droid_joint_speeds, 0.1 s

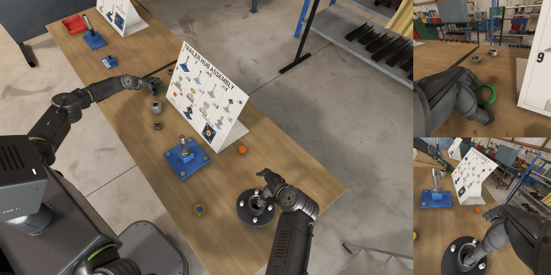R joints 118 68 -121 91 132 -55 -21, 522 -302 181, -20 28 -94, 82 58 0, 81, tips 13 -10 103, 18 89 104, 3 90 105, -11 90 102, -24 88 86. L joints 68 49 -88 44 121 -23 14, 691 423 0, 30 -53 -79, -87 -50 0, 29, tips 14 -12 91, 13 -69 91, 5 -37 55, -8 -34 50, -18 -34 45. Torso joints 655. Base. Camera 218 -385 936, 38 38 -84, 67 -74 -3

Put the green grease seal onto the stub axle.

[0.01, 0.01, 0.00, 0.01, -0.01, 0.00, 0.00, 0.00, 0.000, 0.000, 0.000, 0.000, 0.000, 0.000, 0.000, 0.000, 0.000, 0.000, 0.000, 0.000, 0.000, 0.000, 0.000, 0.27, 0.21, -0.25, 0.34, -0.23, -0.01, 0.42, 0.83, 0.000, 0.000, 0.000, 0.000, 0.000, 0.000, 0.000, 0.000, 0.000, 0.000, 0.000, 0.000, 0.000, 0.000, 0.000, 0.000, 0.000, 0.000, 0.00]
